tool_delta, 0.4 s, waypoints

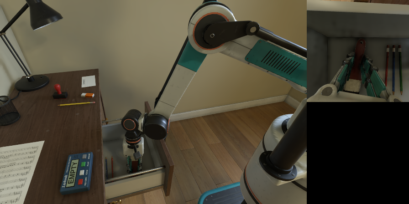R -72 714 435, 1 97 -26, -100 0 -4, 27. Camera 1317, 1 60 80, 100 -2 0

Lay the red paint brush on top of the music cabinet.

R507510444500500500473
